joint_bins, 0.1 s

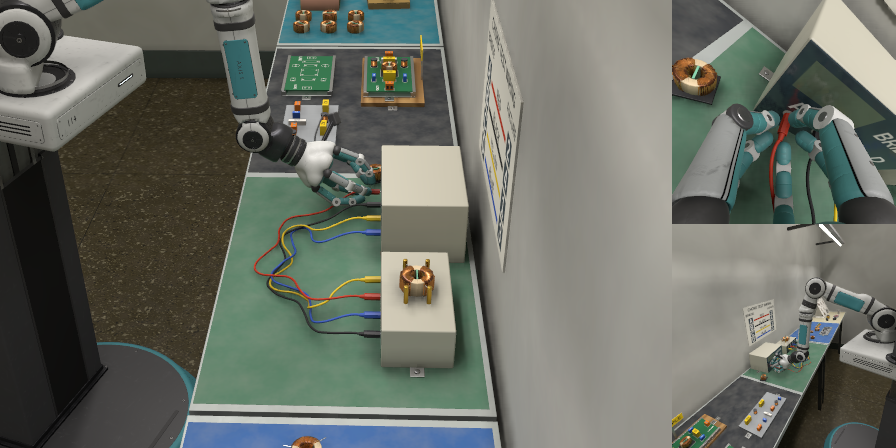R joints -28 58 116 11 -53 107, 619 258 52, 82 27 -51, 14 -95 -27, 27, tips 0 -21 147, 21 -7 147, 13 17 147, -13 17 146, -20 -7 146. Torso joints 777. Base. Camera 1148 -1272 1037, -30 78 -55, 94 35 -1

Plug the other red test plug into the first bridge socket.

128 129 128 129 125 128 44 128 128 128 128 128 128 128 128 128 128 128 128 128 128 128 128 128 128 128
